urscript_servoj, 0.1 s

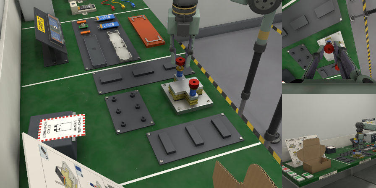R joints 24 102 -72 113 -72 102 -165, 578 241 111, 0 0 -100, -98 21 0, 27. Torso joints 575. Base. Camera 758 946 589, -6 -76 -65, -99 11 -3
servoj([0.4111, 1.7735, -1.2529, 1.9639, -1.2559, 1.7804, -2.8850])
rq_move(197)
set_torso([0.575])
set_base([0.000, 0.000, 0.0000])

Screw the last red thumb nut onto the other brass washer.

servoj([0.4085, 1.7686, -1.2606, 1.9652, -1.2633, 1.7753, -2.8840])
rq_move(217)
